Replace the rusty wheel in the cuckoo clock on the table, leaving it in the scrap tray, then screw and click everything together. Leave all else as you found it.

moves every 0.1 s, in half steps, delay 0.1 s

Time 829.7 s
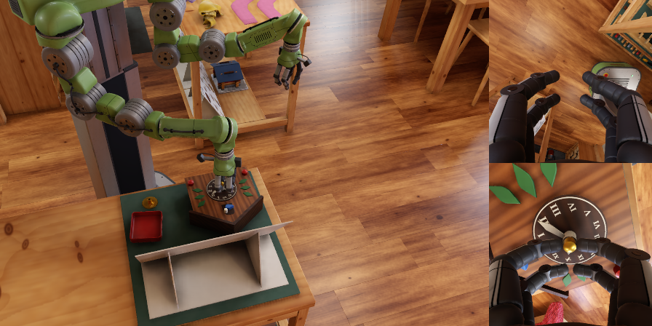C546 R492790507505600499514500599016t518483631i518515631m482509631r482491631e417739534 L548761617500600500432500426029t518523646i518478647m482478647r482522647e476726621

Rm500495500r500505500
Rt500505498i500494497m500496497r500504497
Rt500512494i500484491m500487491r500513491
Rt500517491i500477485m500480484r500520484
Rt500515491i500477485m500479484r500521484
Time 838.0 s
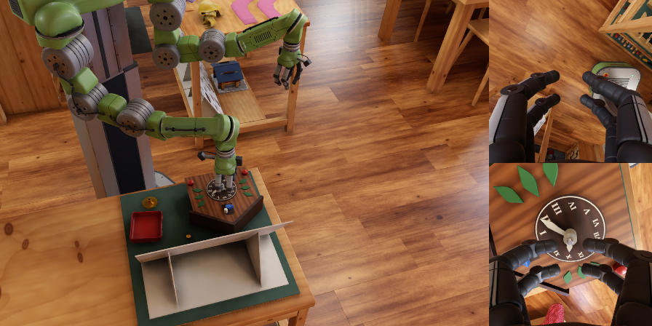C546 R492788507503600499515501599029t518478631i518522631m482521631r482478630e418739533 L547761617500600500432500426029t518523646i518478647m482478647r482522647e475726621

R497518500503500500500
R497522500
R499516499
R497508500
hold
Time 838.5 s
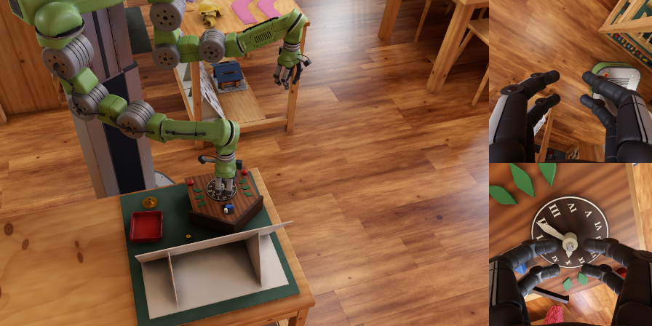C546 R492793507503600500515499599029t518478631i518522631m482521631r482478630e418741533 L548761617500600500432500426029t518523646i518478647m482478647r482522647e475726621

hold
Rt500506500i500495500m500495500r500504501
hold
Ri500495500m500495500r500505500
Rt500503500i500495500m500495500r500505500
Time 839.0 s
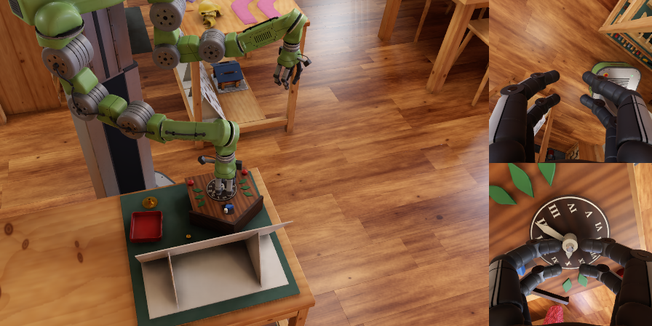C546 R492793507503600500515499599019t518483631i518518631m482517631r482482631e418741533 L548761617500600500432500426029t518523646i518478647m482478647r482522647e475726621

Rt500502500i500495500m500495500r500505500
Rt500502500i500495500m500495500r500505500
Rt500498500i500500499m500495500r500505500
Ri500501499m500495500r500505500
Rm500495500r500505500
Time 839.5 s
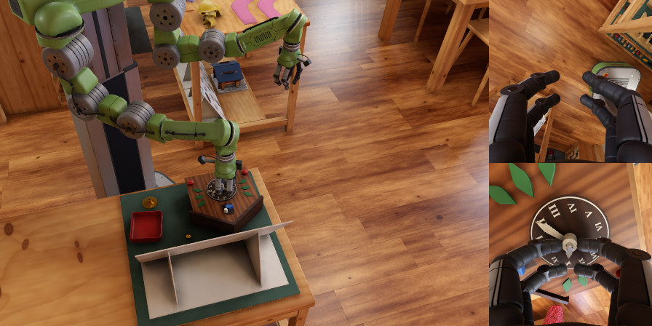C546 R492793507503600500515499599017t518483631i518516631m482510631r482489631e418741533 L547761617500600500432500426029t518523646i518478647m482478647r482522647e475726621

Rm500495500r500505500
Rm500495500r500505500
Rt500505499i500496499m500497498r500503498
Rt500509496i500490495m500492494r500509494
Rt500506499i500496500m500498499r500503499
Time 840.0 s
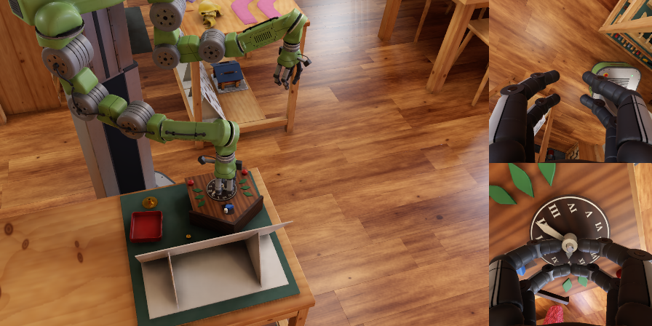C546 R492793507503600500515499599014t518485631i518515630m482506630r482493630e418741533 L548761617500600500432500426029t518523646i518478647m482478647r482522647e475726621

Ri500496499m500495498r500505498
Rt500507496i500490495m500490494r500510494
Rt500510493i500484490m500484489r500516489
Rm500485490
Rt500511494i500484491m500484491r500516490
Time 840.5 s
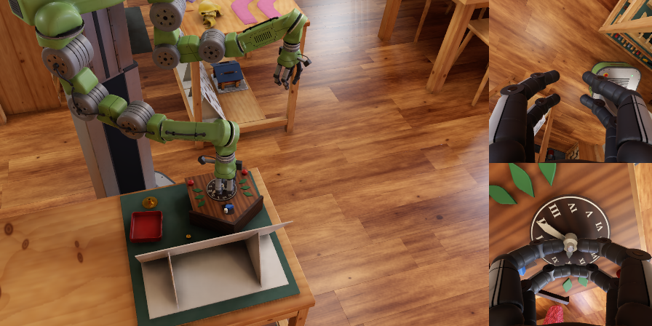C546 R492793507503600500514499599013t518486630i518515630m482505630r482494630e418741533 L548761617500600500432500426029t518523646i518478647m482478647r482522647e475726621

R497496500
R497490500
R497482500
R497476500
R497474500
